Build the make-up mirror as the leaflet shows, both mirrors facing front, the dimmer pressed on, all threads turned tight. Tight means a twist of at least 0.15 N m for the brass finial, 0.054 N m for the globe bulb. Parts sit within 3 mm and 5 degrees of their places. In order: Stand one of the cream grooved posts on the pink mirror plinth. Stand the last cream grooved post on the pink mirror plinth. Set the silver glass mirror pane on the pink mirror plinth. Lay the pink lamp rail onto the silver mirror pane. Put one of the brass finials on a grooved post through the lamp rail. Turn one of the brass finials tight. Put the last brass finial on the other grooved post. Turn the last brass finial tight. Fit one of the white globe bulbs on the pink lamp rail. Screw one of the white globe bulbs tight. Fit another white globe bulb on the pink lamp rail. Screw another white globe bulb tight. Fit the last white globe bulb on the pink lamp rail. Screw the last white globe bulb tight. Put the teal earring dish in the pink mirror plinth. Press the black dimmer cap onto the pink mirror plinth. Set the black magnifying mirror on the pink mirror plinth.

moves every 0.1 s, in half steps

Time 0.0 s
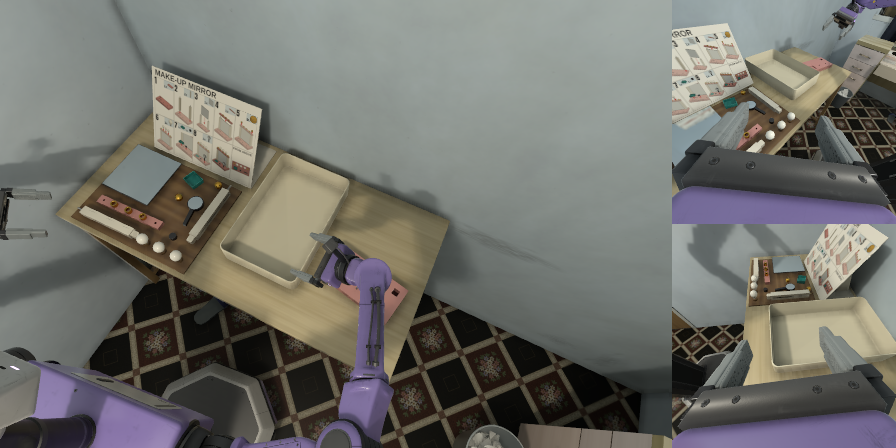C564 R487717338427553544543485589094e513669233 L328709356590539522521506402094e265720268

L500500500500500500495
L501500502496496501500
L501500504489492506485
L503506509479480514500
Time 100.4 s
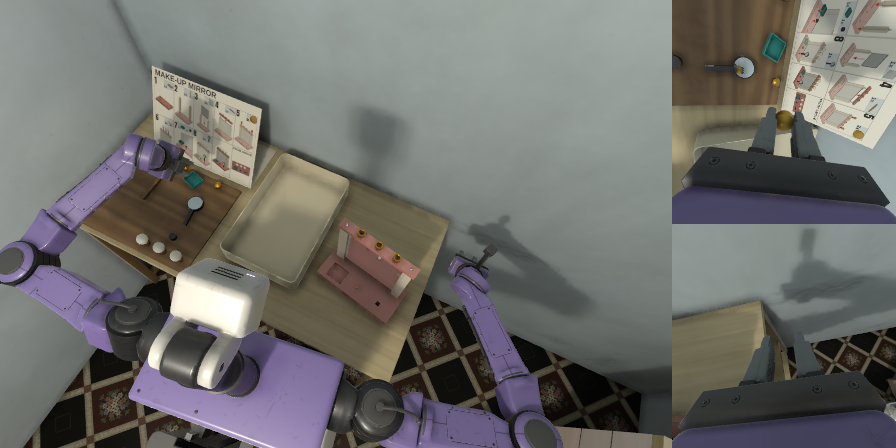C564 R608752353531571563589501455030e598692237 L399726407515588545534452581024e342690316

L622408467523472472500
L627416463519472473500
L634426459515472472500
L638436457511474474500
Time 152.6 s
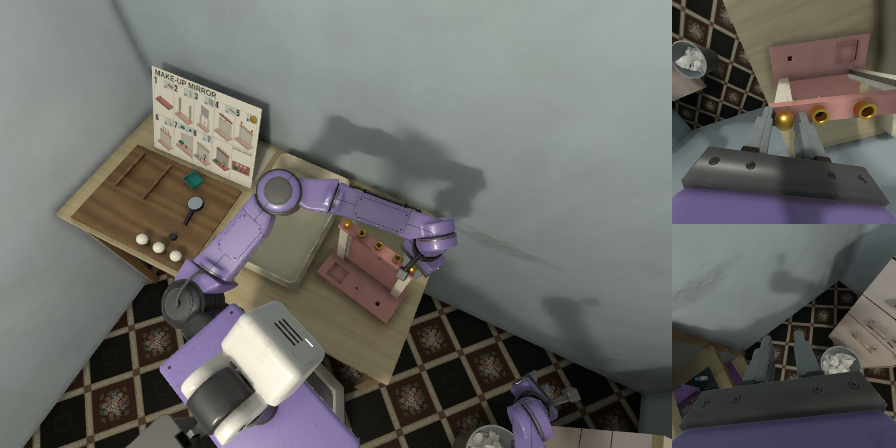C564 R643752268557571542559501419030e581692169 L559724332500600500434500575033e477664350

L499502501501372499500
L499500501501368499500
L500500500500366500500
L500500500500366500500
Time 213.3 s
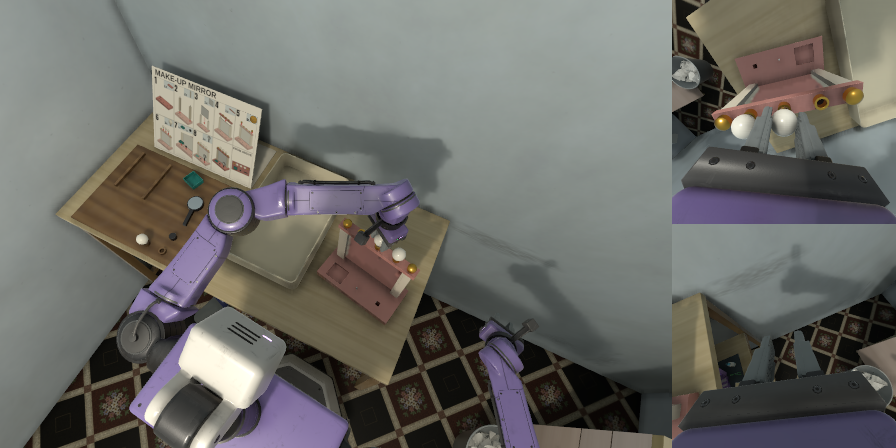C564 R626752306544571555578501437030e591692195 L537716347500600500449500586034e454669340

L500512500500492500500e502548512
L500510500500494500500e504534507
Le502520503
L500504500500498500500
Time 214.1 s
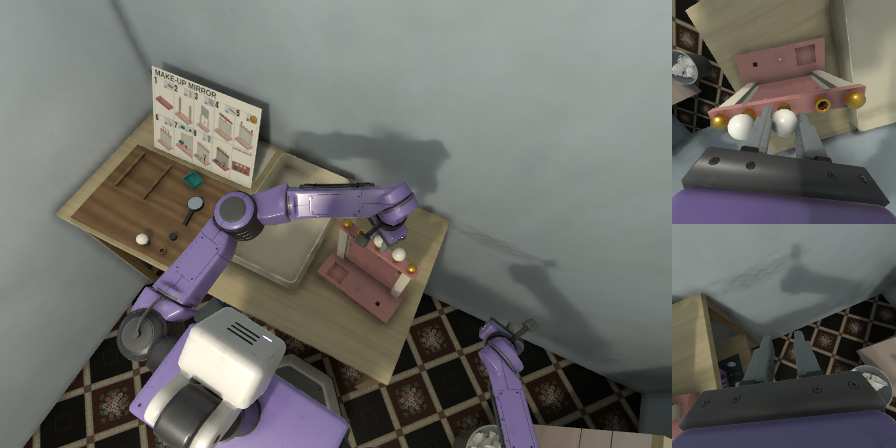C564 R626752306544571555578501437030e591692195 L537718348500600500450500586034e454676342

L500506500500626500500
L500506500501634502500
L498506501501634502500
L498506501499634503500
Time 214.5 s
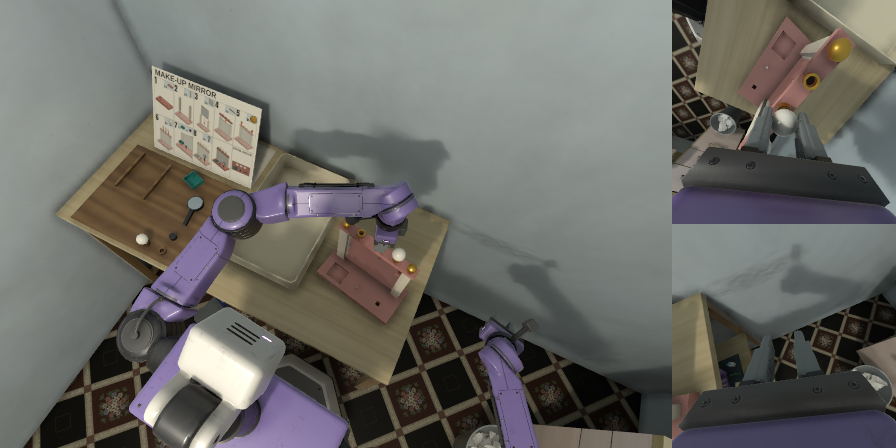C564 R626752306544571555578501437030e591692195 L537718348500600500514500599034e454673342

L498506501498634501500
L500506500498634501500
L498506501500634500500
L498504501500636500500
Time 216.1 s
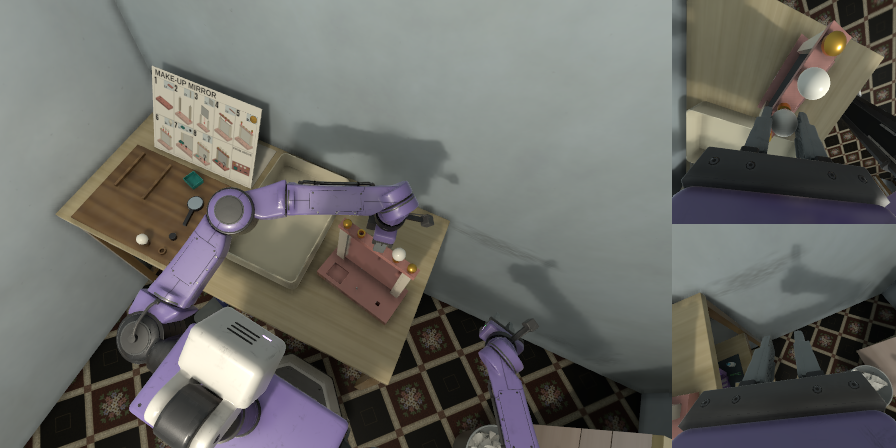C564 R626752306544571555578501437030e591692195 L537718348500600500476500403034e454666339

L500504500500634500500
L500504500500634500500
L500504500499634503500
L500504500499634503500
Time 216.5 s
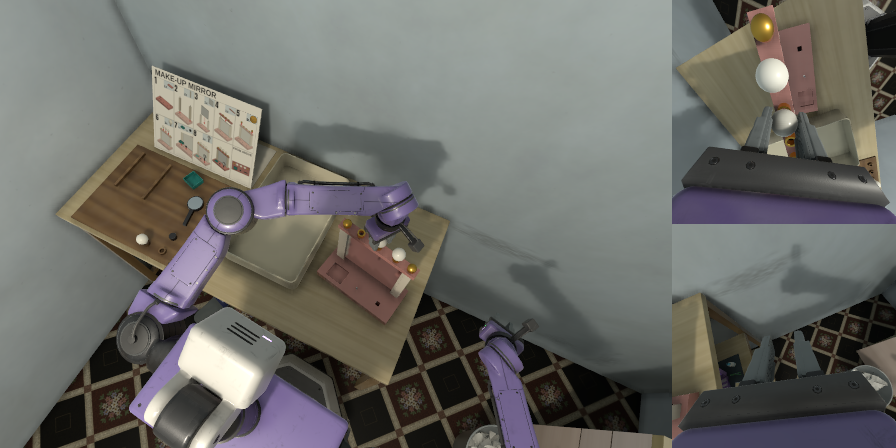C564 R626752306544571555578501437030e591692195 L537718348500600500409500459034e454665339

L500504500498634501500
L500504500498636501500
L500504500498636501500
L500504500500628500500
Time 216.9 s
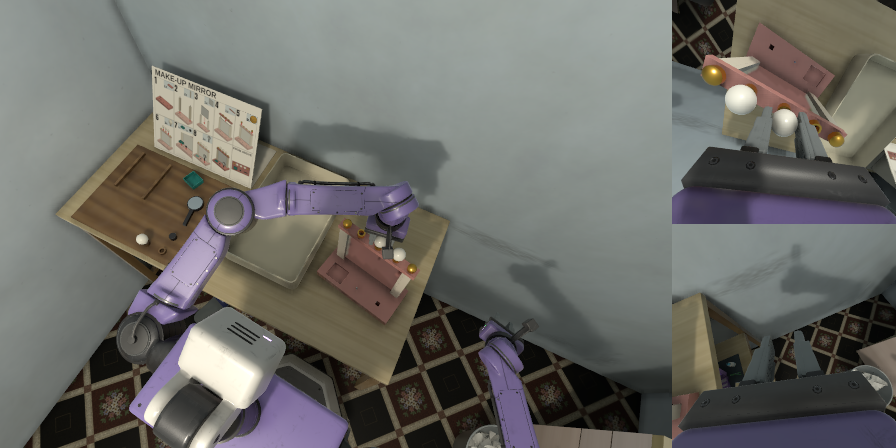C564 R626752306544571555578501437030e591692195 L537718348500600500407500538034e454664338

L500504500500590500500
hold
hold
hold
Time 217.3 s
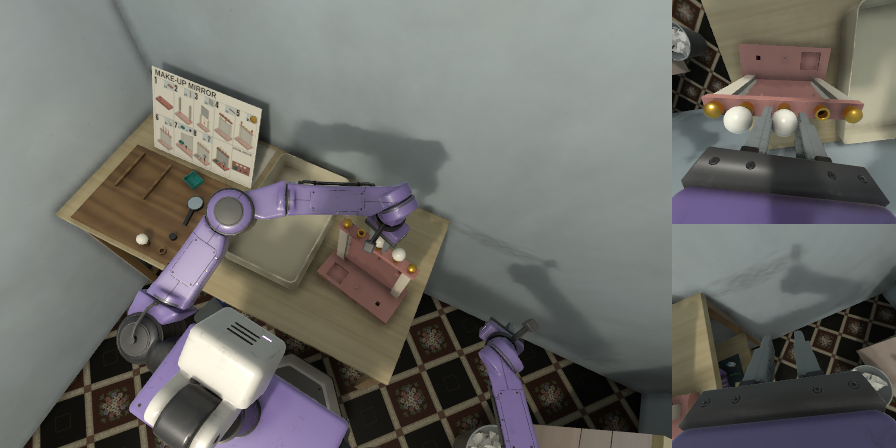C564 R626752306544571555578501437030e591692195 L537718348500600500429500570034e454664338

hold
L500500500
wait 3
L500500500500500500509
hold
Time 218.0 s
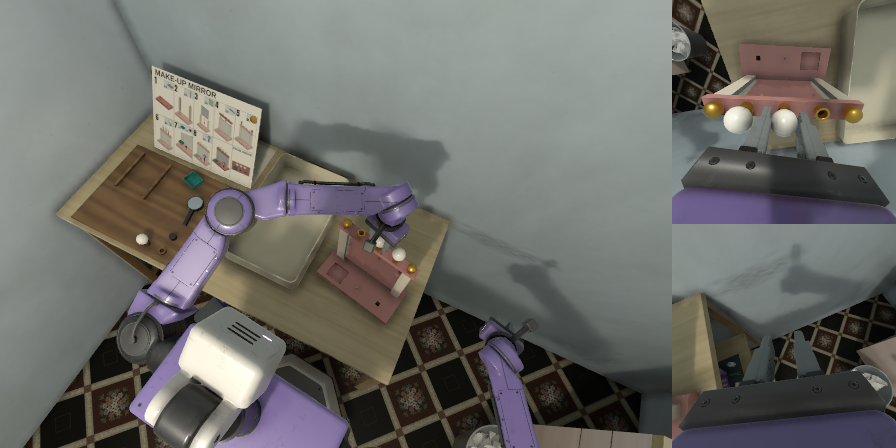C564 R626752306544571555578501437030e591692195 L537718348500600500429500570043e454664338

hold
hold
L498500501500484500500
L498502501500446500500
L497504499500406500500
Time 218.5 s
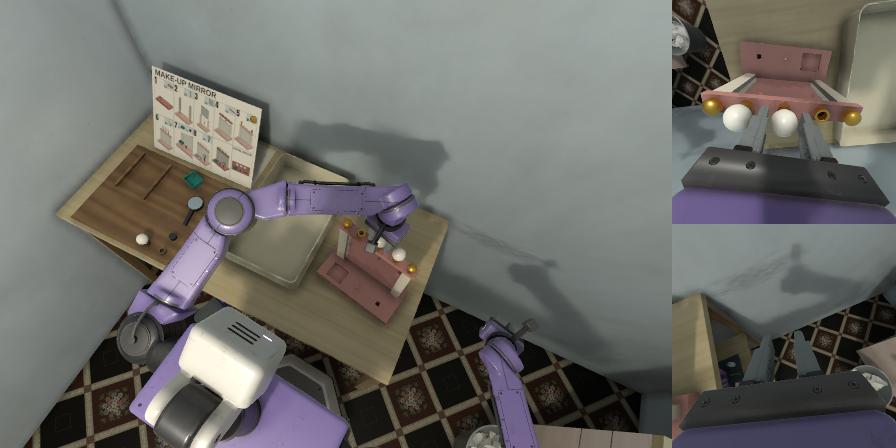C564 R626752306544571555578501437030e591692195 L537719348500600500422500563043e454664338

L499504498500382500500
L500502500500376500500
L500500500502374499500
L500500500502374499500
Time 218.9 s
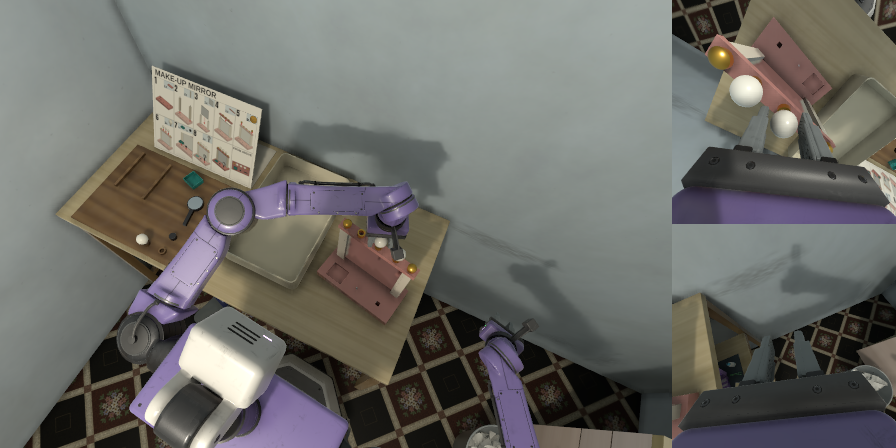C564 R626752306544571555578501437030e591692195 L537719348500600500400500495043e454665338

L500500500502374499500
L500500500500374500500
L500500500500374500500
L500500500500374500500
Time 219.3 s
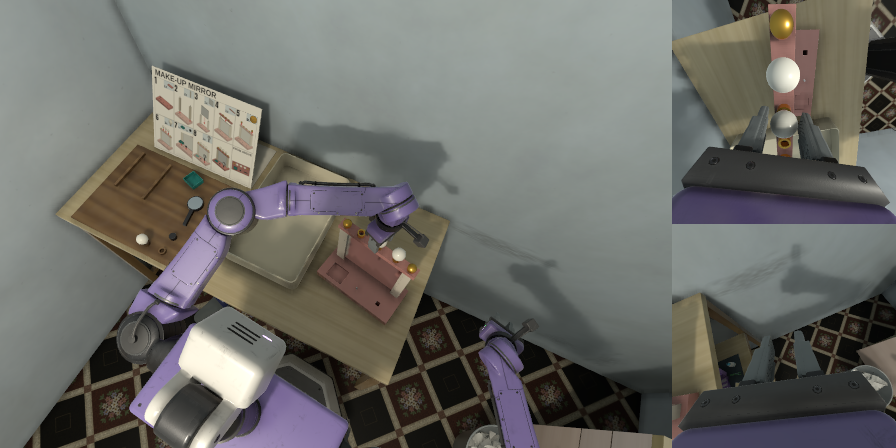C564 R626752306544571555578501437030e591692195 L537719348499600500432500427043e454665339

L500500500502374499500
L498498501502374499500
L498500501502374499500
L498500501500374500500
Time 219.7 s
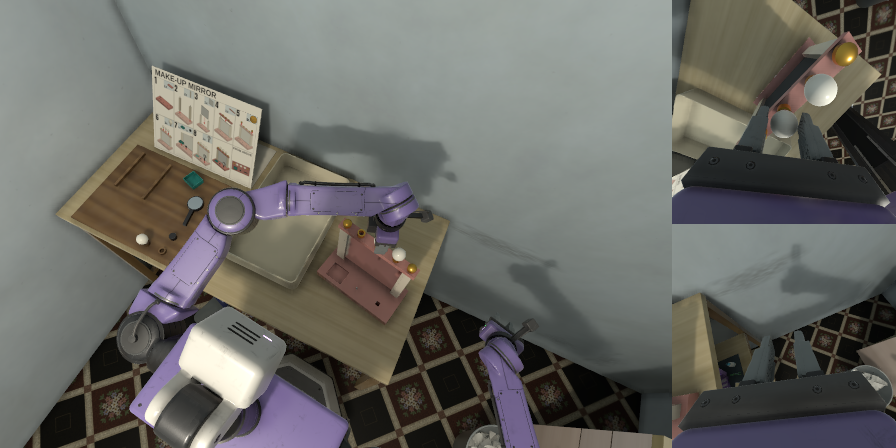C564 R626752306544571555578501437030e591692195 L537719348500600500492500400043e454666339

L499500498500374500500
L499500498500374500500
L500500500502374499500
L500500500502390499500
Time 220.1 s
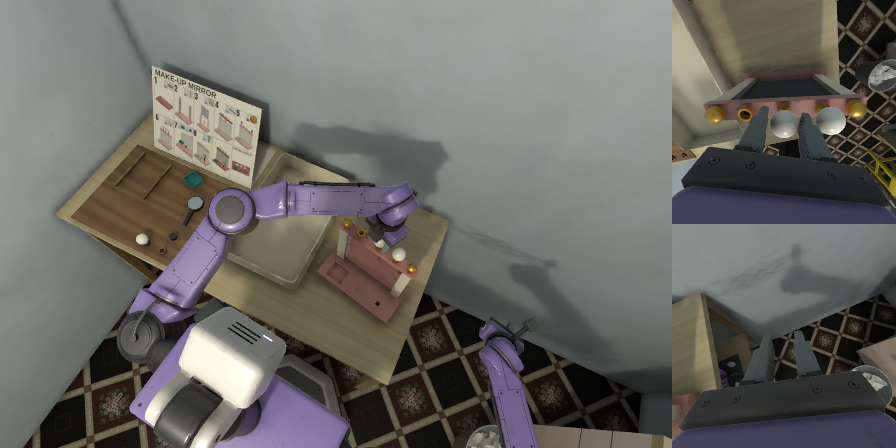C564 R626752306544571555578501437030e591692195 L537719348499600500571500430043e454667340

L500500500502428499500
L500500500500468500500
hold
L500500500500500500489
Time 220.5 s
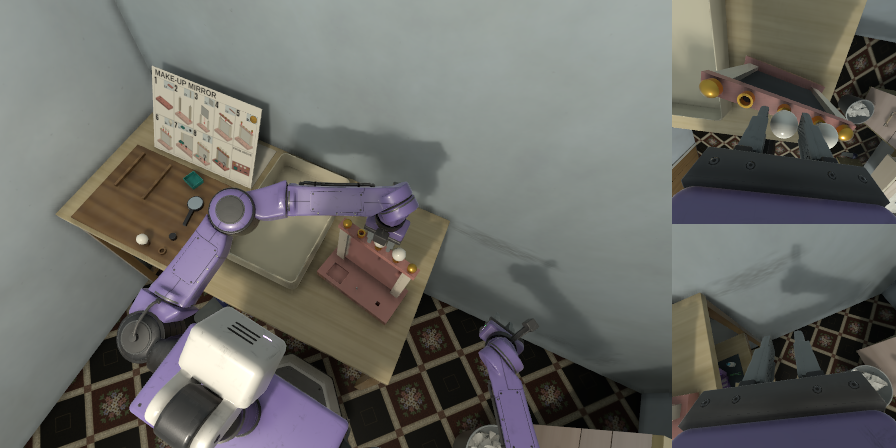C564 R626752306544571555578501437030e591692195 L537719348500600500589500455043e454668340

hold
hold
hold
L500500500500516500500
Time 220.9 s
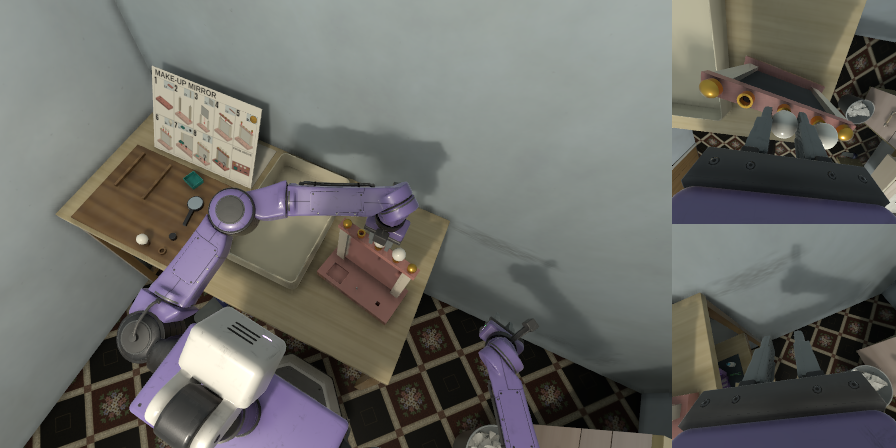C564 R626752306544571555578501437030e591692195 L537719348500600500589500455034e454668340

L500500500500556500500
L500500500500598500500
L500500500500624500500
L500500500498630501500
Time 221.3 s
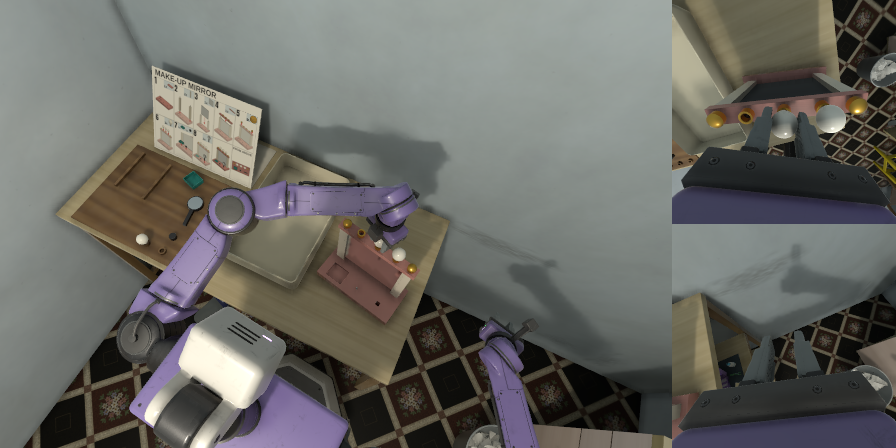C564 R626752306544571555578501437030e591692195 L537719348500600500551500414034e454667340

L500500500498630501500
L500500500498630501500
L497500499500630500500
L497500499500630500500
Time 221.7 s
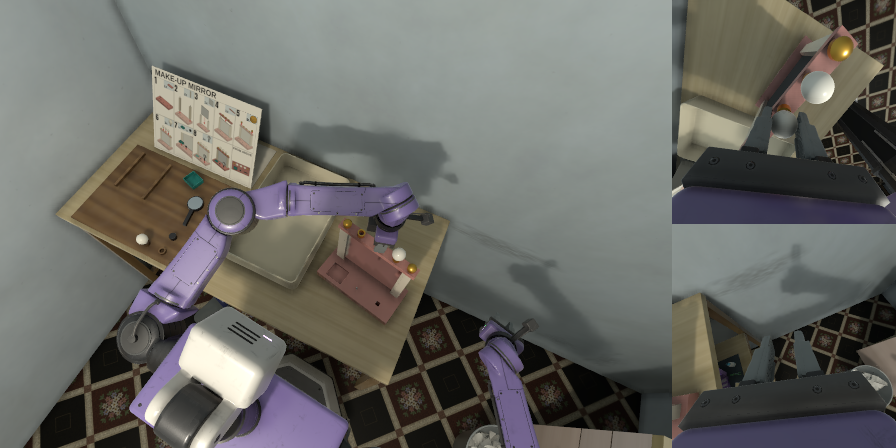C564 R626752306544571555578501437030e591692195 L537719348500600500484500401034e454666339

L498500501500630500500
L500500500498630501500
L500500500498632501500
L498500501498632501500
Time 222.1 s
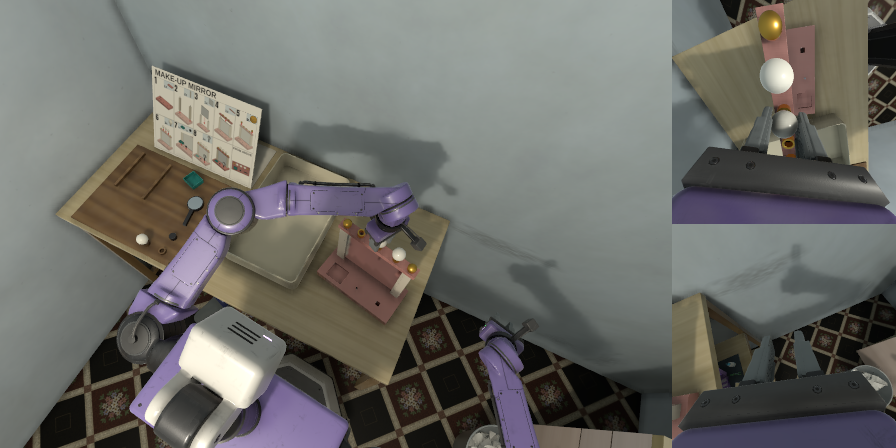C564 R626752306544571555578501437030e591692195 L537719348500600500418500442034e454665339

L498500501498632501500
L497500499498630501500
L497500499500630500500
L497500499500624500500
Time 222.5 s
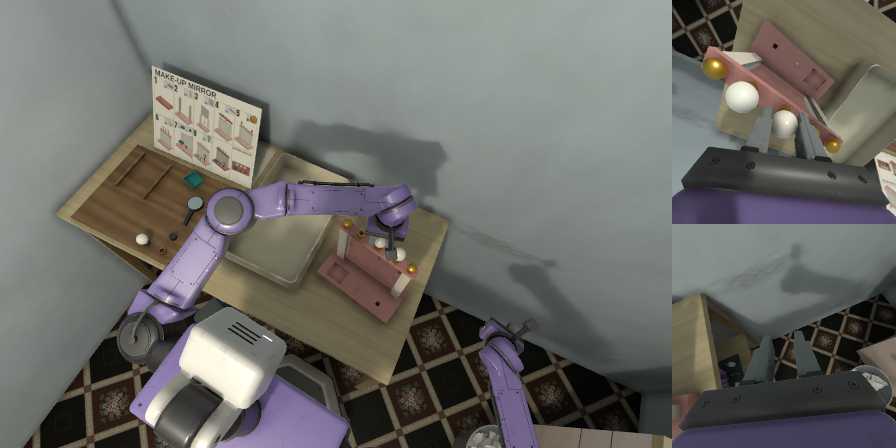C564 R626752306544571555578501437030e591692195 L537719348501600500404501528034e453664339

L500500500501608502500
L500500500501592502500e506486490
L498500501501564502500e506474483
L498500501500536500500
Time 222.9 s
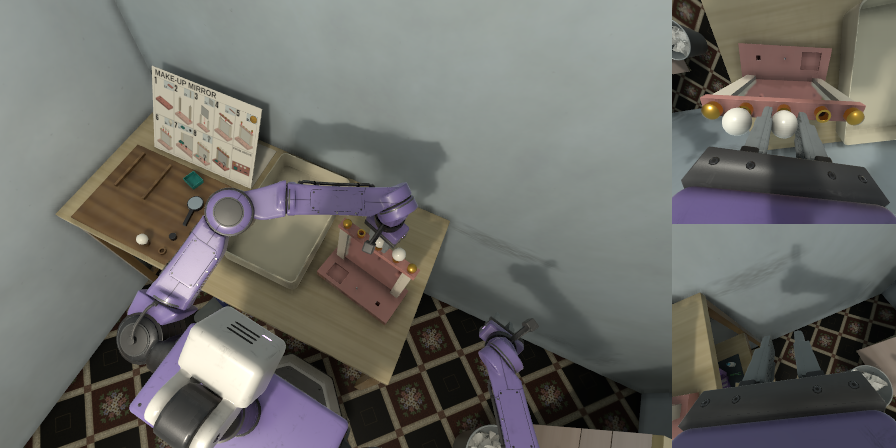C564 R626752306544571555578501437030e591692195 L537719348500600500431500572034e454662337

hold
hold
hold
L498500501501500502509
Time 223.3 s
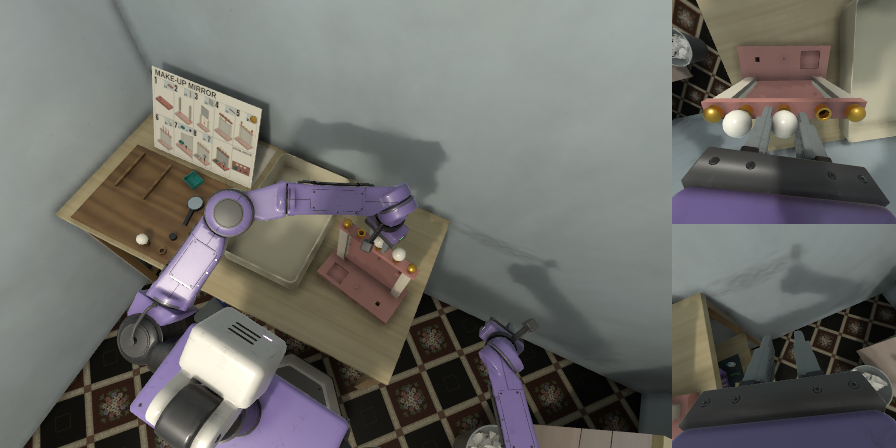C564 R626752306544571555578501437030e591692195 L537719348500600500433500574034e454661337

hold
hold
hold
L500498500500488500500
L500498500500450500500
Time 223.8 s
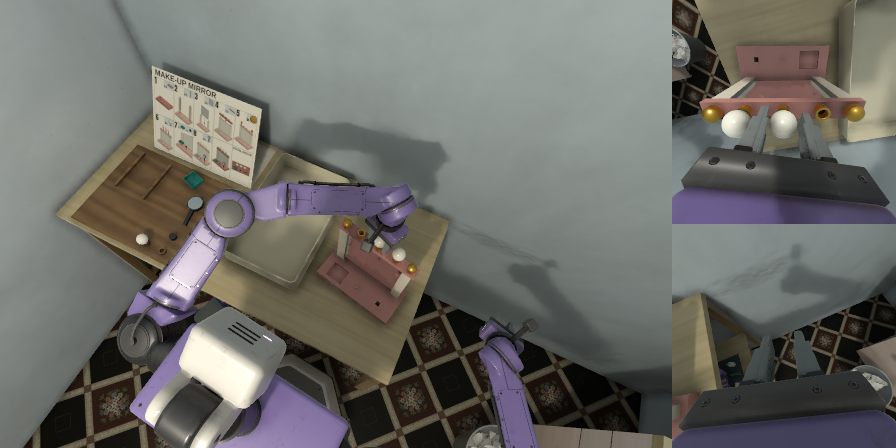C564 R626752306544571555578501437030e591692195 L537719348500600500432499573043e454661336

L500500500500408500500
L500500500500380500500
L499500498499370498500
L499500498501368497500
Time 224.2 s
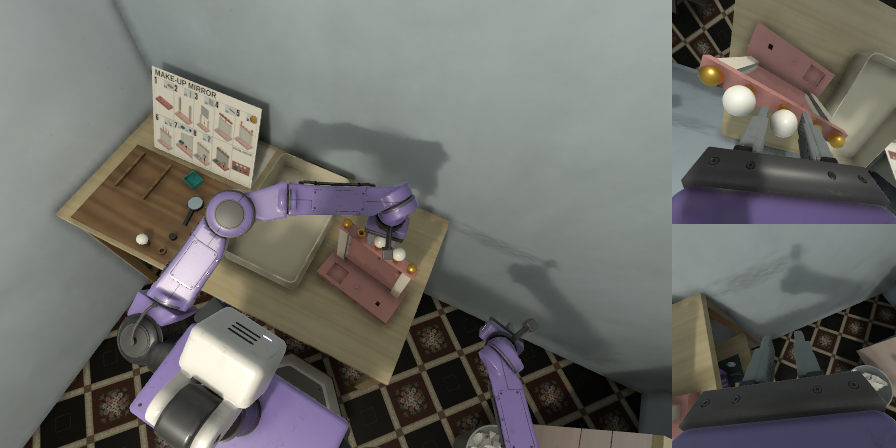C564 R626752306544571555578501437030e591692195 L537719348500600500402500519043e454661336

L500500500502366499500
L500500500500368500500
L500500500500368500500e502494496
L500500500500368500500
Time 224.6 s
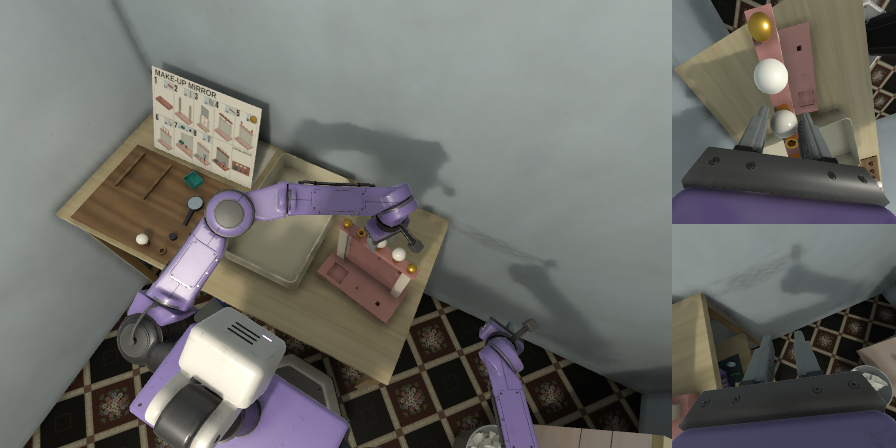C564 R626752306544571555578501437030e591692195 L537719348500600500418500442043e454661336

L500500500502368499500
L500500500502368499500
L498500501502368499500
L498498501500366500500
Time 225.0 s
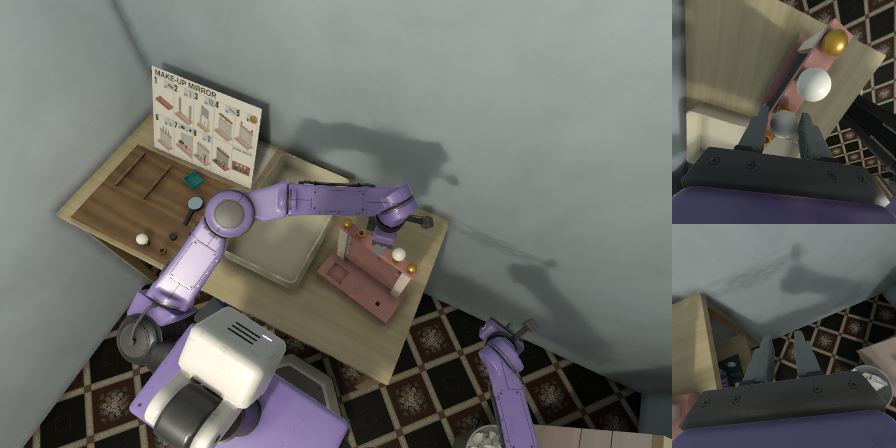C564 R626752306544571555578501437030e591692195 L537719348500600500485500401043e454660336

L498500501500366500500
L500500500500368500500
L500500500502368499500
L500500500502368499500
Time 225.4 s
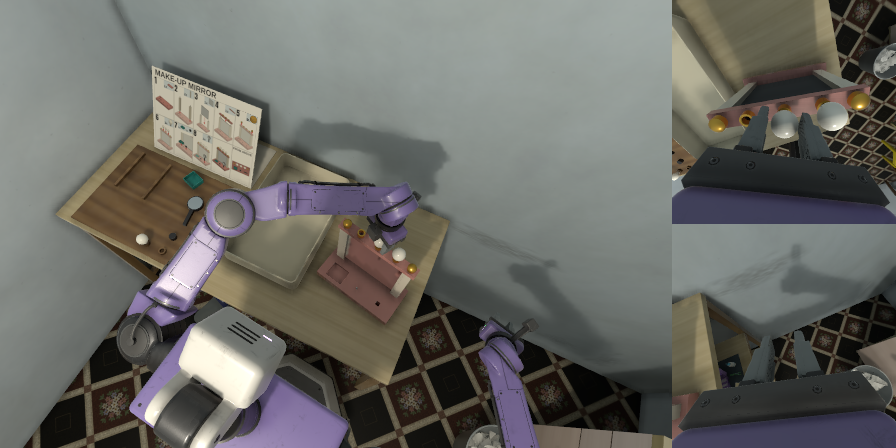C564 R626752306544571555578501437030e591692195 L537719348500600500561500421043e454660336

L500500500502378499500
L500500500500416500500
hold
hold
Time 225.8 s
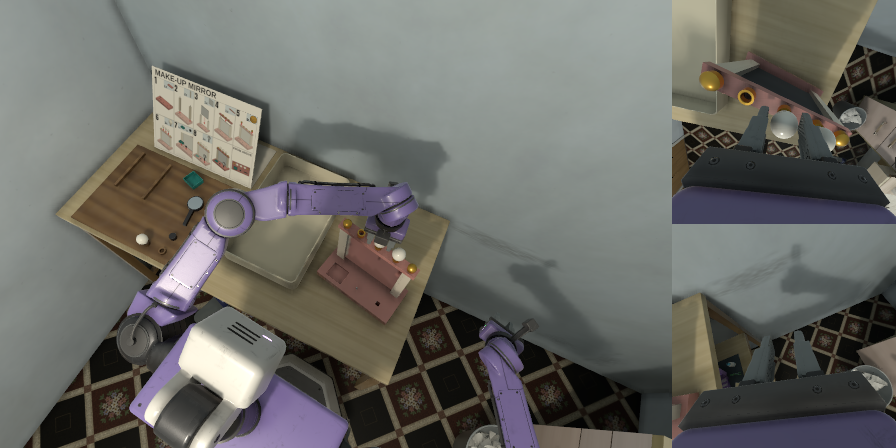C564 R626752306544571555578501437030e591692195 L537719348500600500594500466043e454660336

L499500498500500500489
hold
hold
hold
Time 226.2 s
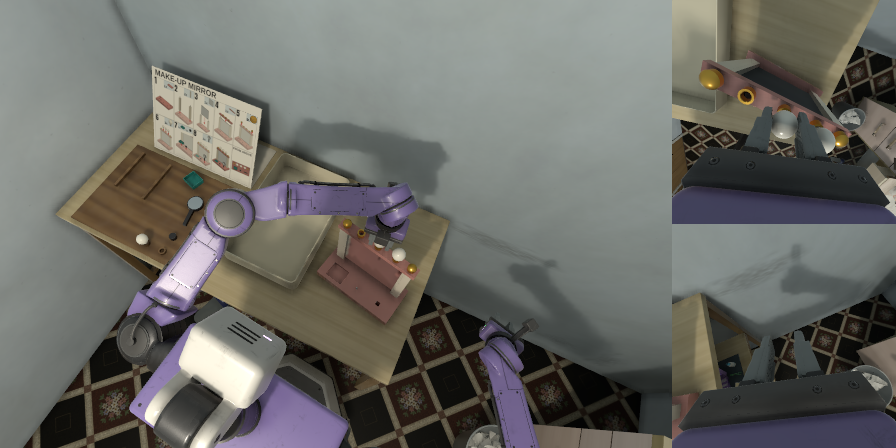C564 R626752306544571555578501437030e591692195 L537720348500600500594500467034e454660336

L498498501500510500500
L498498501500546500500
L500498500500584500500
L500498500500612500500
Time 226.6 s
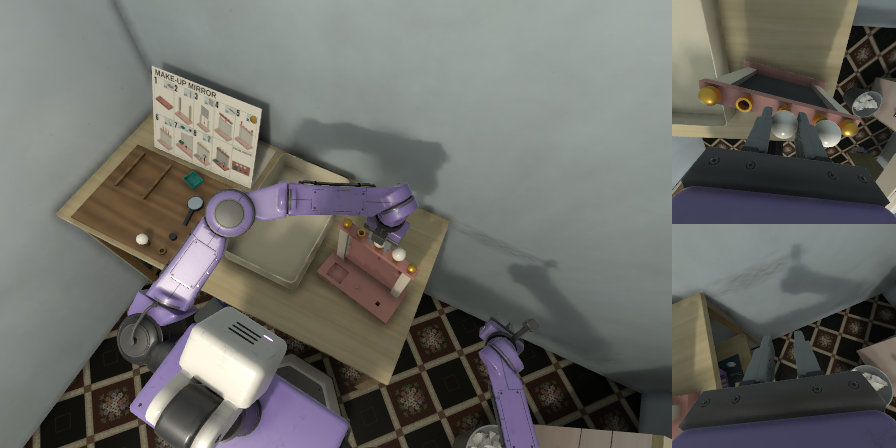C564 R626752306544571555578501437030e591692195 L537720348500600500584500446034e454660336

L500498500500620500500
L498498501500624500500
L498498501500624500500
L498498501500624500500
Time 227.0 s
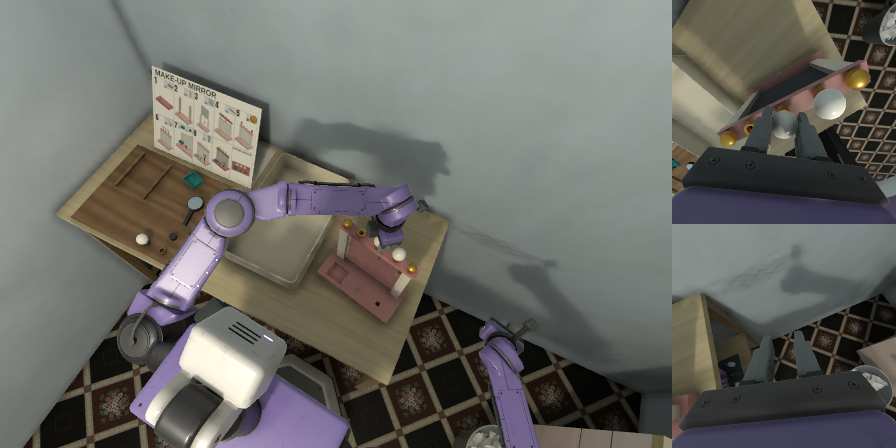C564 R626752306544571555578501437030e591692195 L537720348500600500526500403034e454661337

L497498499500622500500
L497498499498622501500
L500498500498622501500
L500498500500624500500
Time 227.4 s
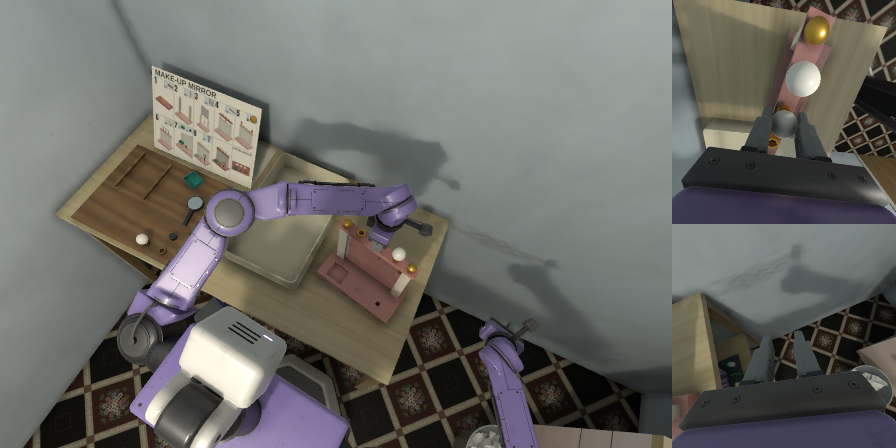C564 R626752306544571555578501437030e591692195 L537720348500600500453500412034e454661337

L499500498500624500500
L497500499500624500500
L497498499501622502500
L498498501501622502500
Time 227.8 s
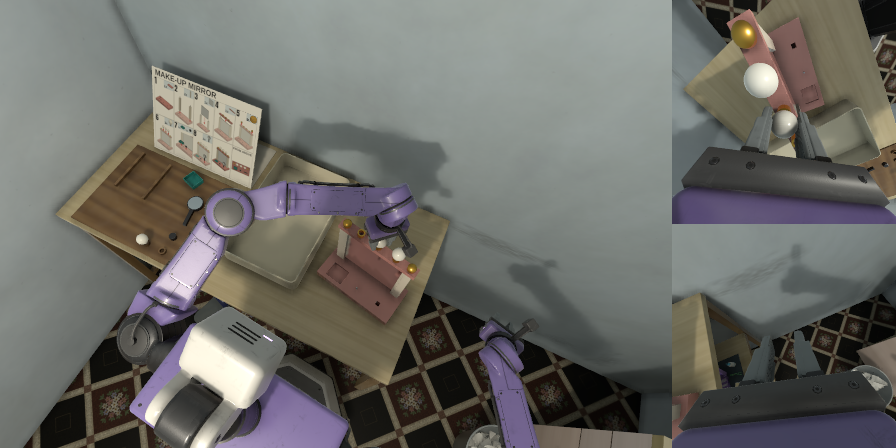C564 R626752306544571555578501437030e591692195 L537720348500600501403500476034e454661337

L498498501498618501500
L498498501498602501500
L497498499498580501500
L497498499501556502500
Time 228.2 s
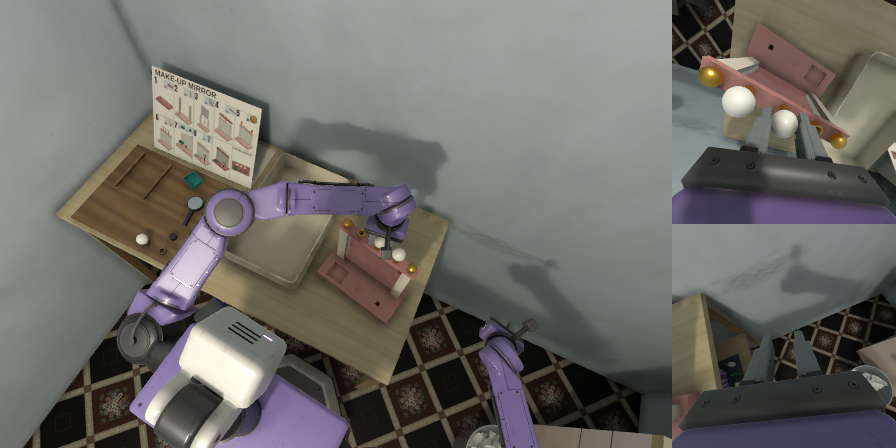C564 R626752306544571555578501437030e591692195 L537720348500600500406500534034e454661337

L499498498501540502500
L500500500500524500500
hold
hold
